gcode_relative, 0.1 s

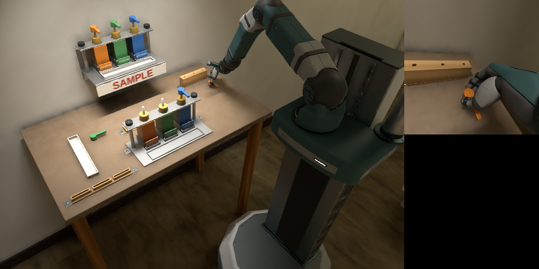R -85 -665 860, 29 -26 -92, -67 -74 0, 20, tips 15 27 125, 21 62 125, 4 62 125. Base. Camera 778 362 1720, -46 -58 -67, -79 61 2

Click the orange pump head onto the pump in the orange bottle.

G91 G1 X0.0 Y0.0 Z0.0 A0.0 B0.0 C0.0 S4.5
M100 (middle) 0.0 -1.1 -0.5
